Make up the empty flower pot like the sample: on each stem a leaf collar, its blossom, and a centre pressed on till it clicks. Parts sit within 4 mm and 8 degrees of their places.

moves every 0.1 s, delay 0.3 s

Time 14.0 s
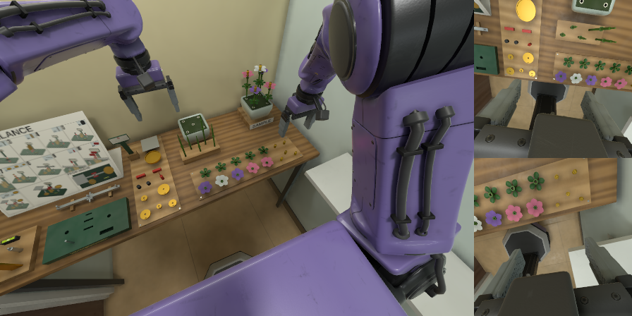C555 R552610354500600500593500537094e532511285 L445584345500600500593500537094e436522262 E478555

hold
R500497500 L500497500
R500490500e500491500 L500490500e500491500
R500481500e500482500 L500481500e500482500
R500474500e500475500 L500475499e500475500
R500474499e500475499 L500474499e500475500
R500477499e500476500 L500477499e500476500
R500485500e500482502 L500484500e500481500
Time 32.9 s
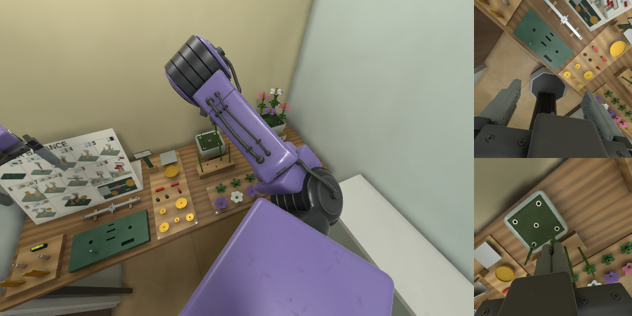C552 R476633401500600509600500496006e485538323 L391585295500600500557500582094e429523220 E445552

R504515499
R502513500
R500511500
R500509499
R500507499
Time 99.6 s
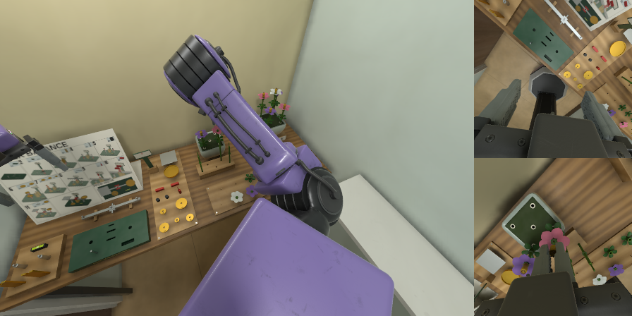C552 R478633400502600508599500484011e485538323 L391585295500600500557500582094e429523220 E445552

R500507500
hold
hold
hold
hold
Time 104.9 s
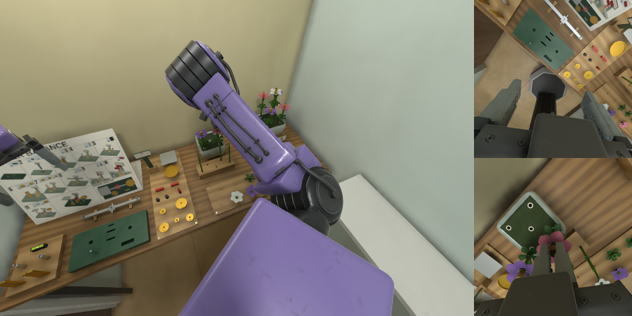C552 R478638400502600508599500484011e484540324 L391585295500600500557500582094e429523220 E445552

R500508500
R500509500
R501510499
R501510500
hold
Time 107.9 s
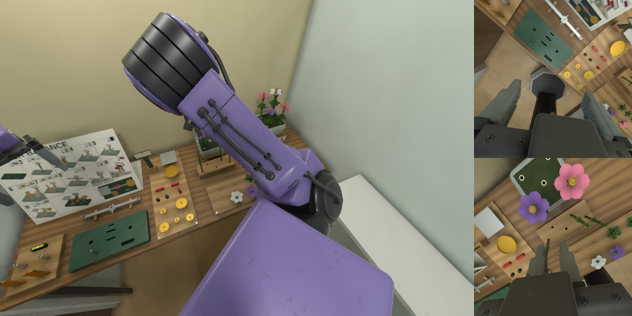C552 R465628374500600509600500502022e483526302 L391585295500600500557500582094e429523221 E445552

R498506497e501500504
hold
hold
hold
R499510500
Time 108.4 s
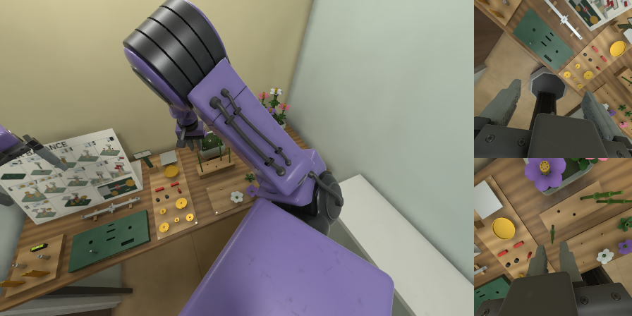C552 R460634364499600509600500508022e485523302 L391585295500600500557500582094e429523220 E445552

R497521500
R497529500
R498530501
R500526500
R501520500
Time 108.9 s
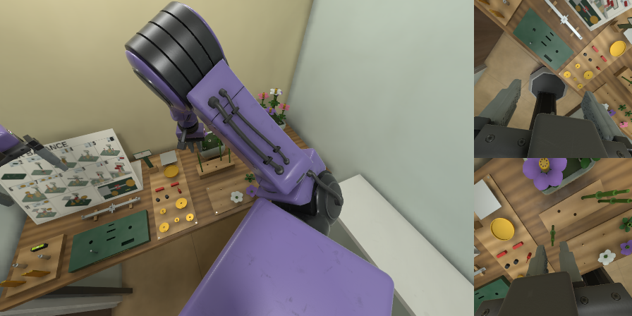C552 R459638364499600508600500508022e484525304 L391585295500600500557500582094e429523220 E445552

R500511499
R500506500
hold
hold
hold
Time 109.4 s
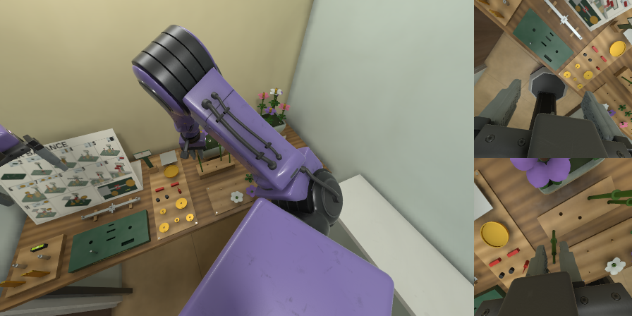C552 R459649364499600508600500508022e481531308 L391585295500600500557500582094e429523220 E445552

R500499499500500500478
hold
hold
R500500500
hold
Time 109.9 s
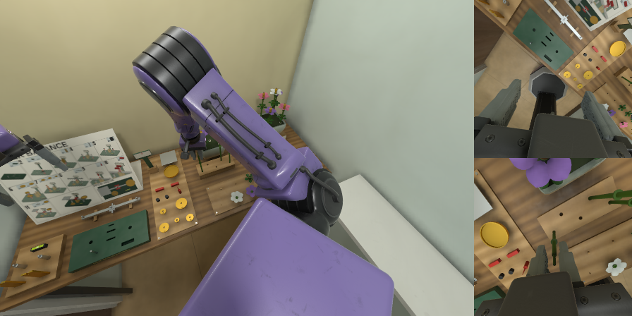C552 R459650364499600508600500508007e481531309 L391585295500600500557500582094e429523220 E445552

hold
R500491500
R500482500
R499471500
R496465502
R485465510
R472469519
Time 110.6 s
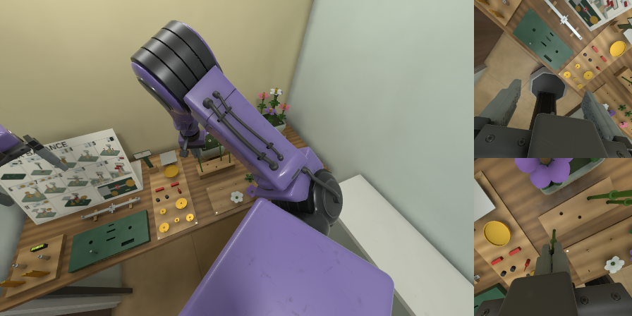C552 R459645364499600508600500508006e482529307 L391585295500600500557500582094e429523220 E445552

R463473531501500500500
R462475540
R470477548
R481479553
R498482557502500501500e504524535
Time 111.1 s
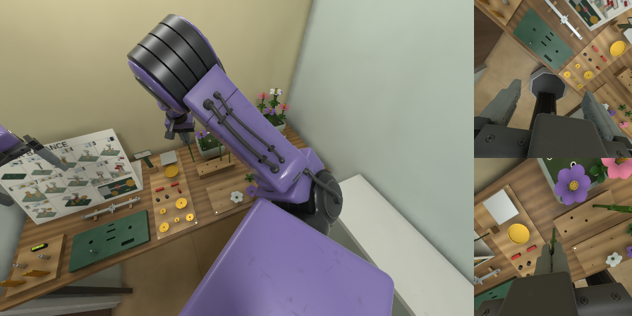C552 R450631370499600509600500508006e482528306 L391585295500600500557500582094e429523220 E445552

R512486558
R526493554
R534499548502500500500
R532507534
R524510521
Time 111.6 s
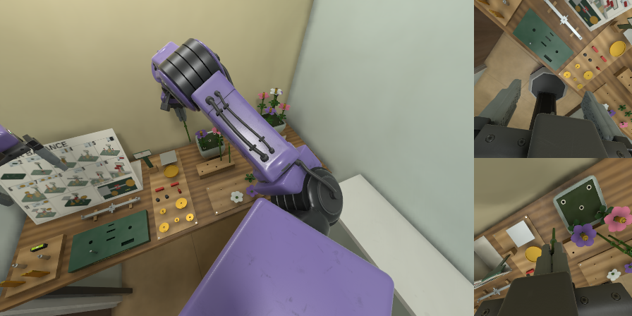C552 R443622395499600510600500508006e483538321 L391585295500600500557500582094e429523220 E445552

R512508509
hold
hold
R500500499
hold
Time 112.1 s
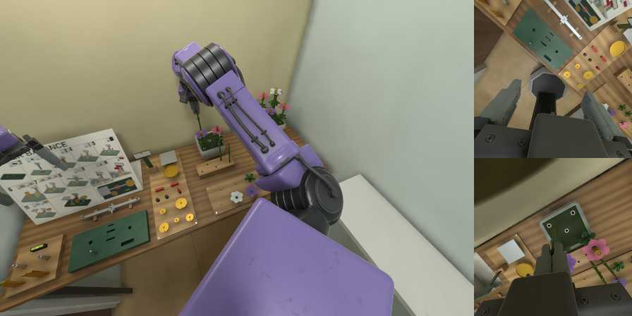C552 R455624410499599511600500508006e489543331 L391585295500600500557500582094e429523220 E445552

R500501500
R494505501
R489511501
R489515501
R493516501
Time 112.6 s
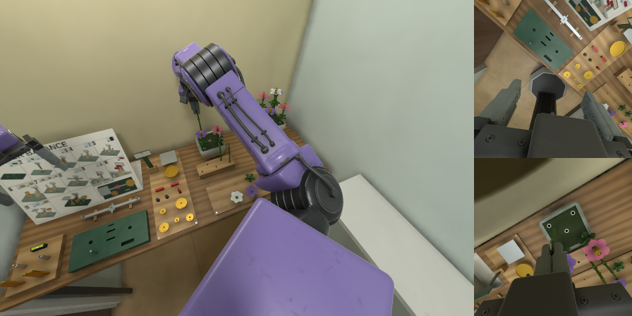C552 R455624410499599512600500508006e489543331 L391585295500600500557500582094e429523220 E445552

R498513501
R500511500
R500508500
R500507499
hold
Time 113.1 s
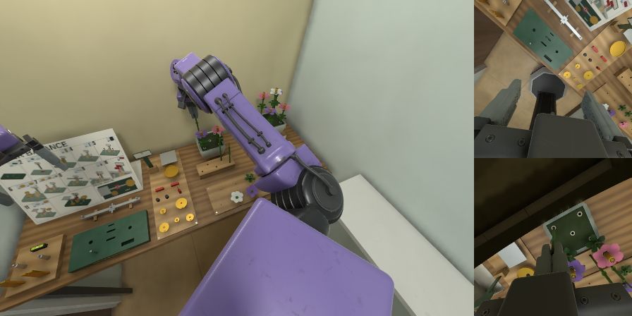C552 R452631410499599511600500508006e487549333 L391585295500600500557500582094e429523220 E445552

hold
R500500500
hold
hold
R500508500
R500517500
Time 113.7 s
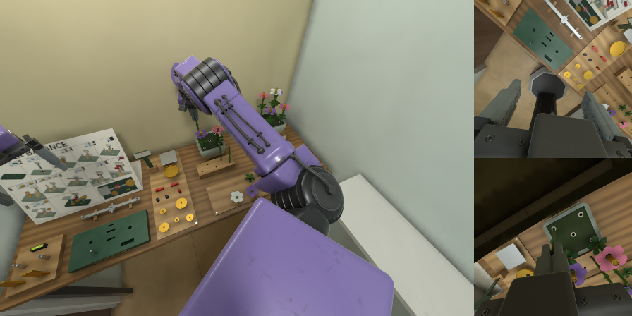C552 R452633410499599512600500508006e487550333 L391585295500600500557500582094e429523220 E445552

R500520500
R500516501
R501510500
R501505500
hold
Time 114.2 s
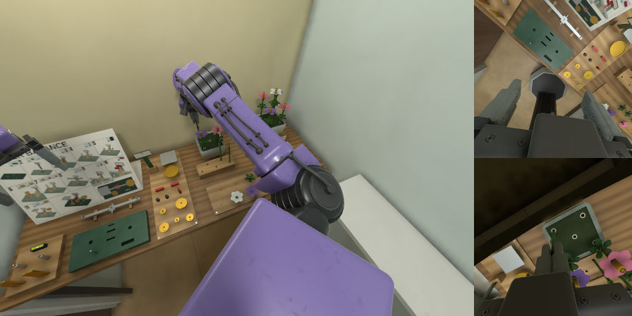C552 R452639410499599511600500508006e487553334 L391585295500600500557500582094e429523220 E445552

hold
hold
R500500500500500500509
R500500500500500500511
hold
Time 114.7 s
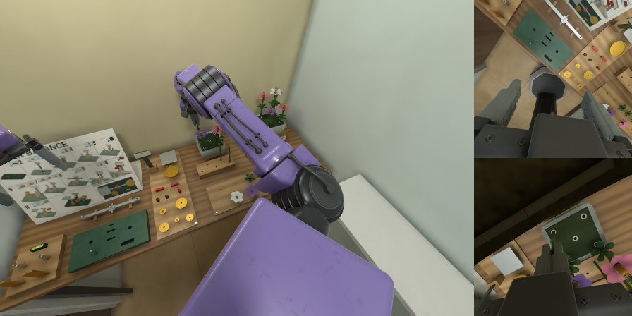C552 R452641411499599512600500508006e486554334 L391585295500600500557500582094e429523220 E445552

R500499500
R500492500
R500482500
R500471499
R502465497
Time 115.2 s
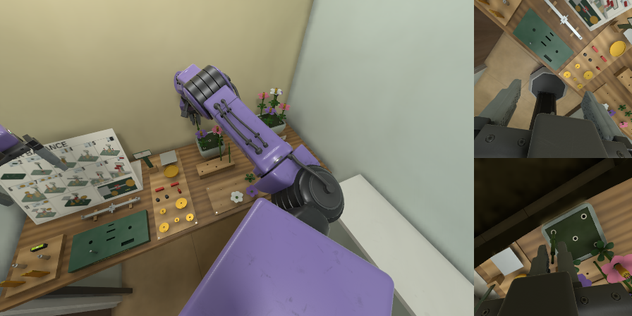C552 R452641411499599512600500508017e486554334 L391585295500600500557500582094e429523220 E445552

R511465490500499500500
R523470481499498500505e505459479
R535477471499497500500e508453473
R543484465499497500500
R547491462499496499500
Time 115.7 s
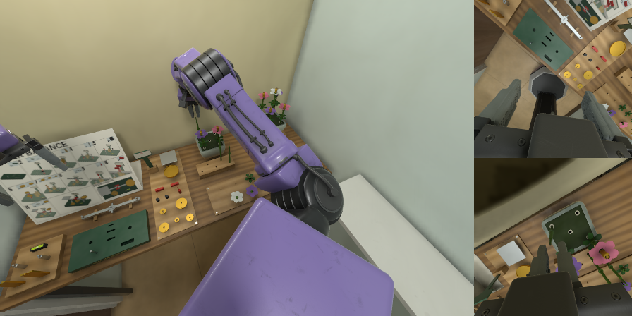C552 R455627409499599512600500509017e488545331 L391585295500600500557500582094e429523220 E445552

R548497461498496499500
R548503461498495499500
R547510461498495499500
R544519464498496499500
R539526468498497499500
